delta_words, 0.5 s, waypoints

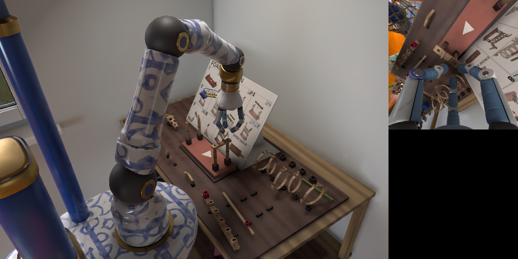R 77 624 897, -7 100 -4, 75 8 65, 24, tips 0 -20 146, 17 10 147, -17 10 147. Base. Camera 833, -3 57 82, 100 6 0

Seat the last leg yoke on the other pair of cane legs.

R right 0 open 1t500500500i500500500m500500500 B503543500
